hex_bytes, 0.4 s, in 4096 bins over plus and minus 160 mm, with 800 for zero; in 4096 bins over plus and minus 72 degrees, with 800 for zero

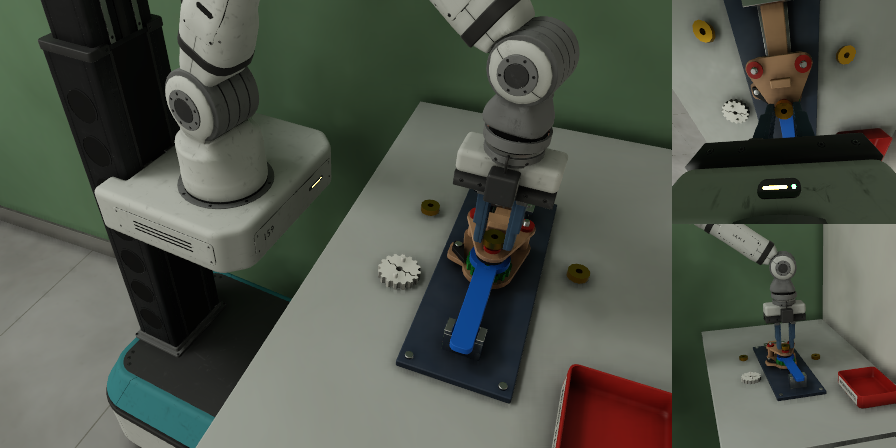R 187 479 539, 0 100 0, 90 0 -43, 25. Base. Camera 562, -1 65 76, 100 1 0

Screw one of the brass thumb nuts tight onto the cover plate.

800801803803800A19FFF800800800
